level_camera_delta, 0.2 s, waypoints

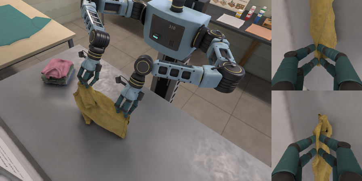R -186 583 552, -30 88 -36, 56 47 68, 0, tips 17 -5 131, 19 11 130, -19 9 130, -19 -6 130. L -2 584 401, -30 88 -36, 56 47 68, 0, tips 19 6 130, 19 -9 130, -19 -2 130, -19 13 130. Base. Camera 787, 6 74 67, 100 -9 0

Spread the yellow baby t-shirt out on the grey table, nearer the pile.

R522530526499500501500t502538466i500451446m500453447r500546446 L521530525500500500500t499463468i500548446m500544443r500452449
